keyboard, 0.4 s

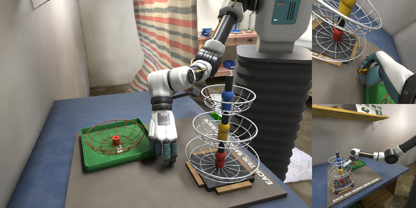R 30 398 519, 0 100 0, 4 0 -100, 19, tips 15 28 124, 24 61 126, 6 62 125, -10 41 65, -21 40 59. Base. Camera 1290, -1 40 92, 100 2 0

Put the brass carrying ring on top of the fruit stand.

> r29 q1 x16 thumb 1 4 -2 index 0 -2 0 middle 0 -3 -1 ring 0 0 -2 little 1 1 -1
